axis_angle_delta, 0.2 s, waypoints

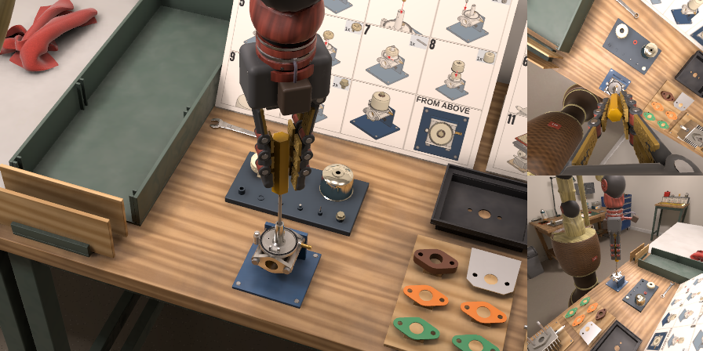R 548 -174 198, 0 -1 -100, 49 -87 1, 21. Base. Camera -183 -324 947, 68 16 -71, 25 -97 2

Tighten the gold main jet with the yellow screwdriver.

position: 0.0 -0.1 -0.1; rotation: 0.01 0.00 -1.00 23.2; gripper: 1.2
base: 0.0 0.0 0.0
